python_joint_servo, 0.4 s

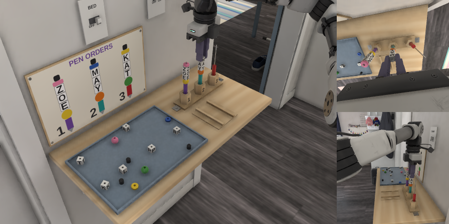R joints 60 104 -77 107 -72 98 -134, 699 -37 153, 0 0 -100, 5 -100 0, 15. Torso joints 558. Camera 170 684 670, 52 -56 -65, -73 -68 -1
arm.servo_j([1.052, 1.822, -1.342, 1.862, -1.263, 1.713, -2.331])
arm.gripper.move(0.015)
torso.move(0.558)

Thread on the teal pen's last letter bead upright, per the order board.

arm.servo_j([1.052, 1.822, -1.341, 1.863, -1.262, 1.713, -2.331])
arm.gripper.move(0.029)
